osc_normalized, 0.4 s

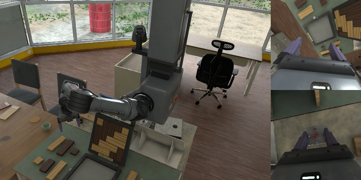R 405 -145 42, 0 59 -81, 100 0 0, 58. L 429 346 472, 0 0 -100, -60 -80 0, 94. Base. Camera -315 1081 1413, 34 -76 -55, -90 -44 5

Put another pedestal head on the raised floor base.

[0.000, -0.003, 0.323, 0.000, 0.000, 0.000, -0.01, 0.000, 0.000, 0.000, 0.000, 0.000, 0.000, -1.00, 0.000, 0.000, 0.000]
